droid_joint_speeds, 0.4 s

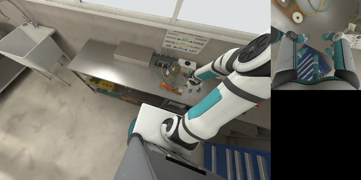R joints 9 20 136 97 -22 -18, 484 -158 200, 28 -42 -87, -11 -91 40, 66, tips 0 -41 146, 39 -13 146, 24 33 147, -24 33 146, -39 -13 147. Torso joints 806. Base. Camera -2 206 909, 38 13 -92, 33 -94 0

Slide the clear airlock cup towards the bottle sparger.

[0.17, -0.07, 0.02, 0.01, 0.06, -0.17, 0.59, 0.000, 0.000, 0.000, 0.000, 0.000, 0.000, 0.000, 0.000, 0.000, 0.000, 0.000, 0.000, 0.000, 0.000, 0.000, 0.000, 0.000, 0.000, 0.000]
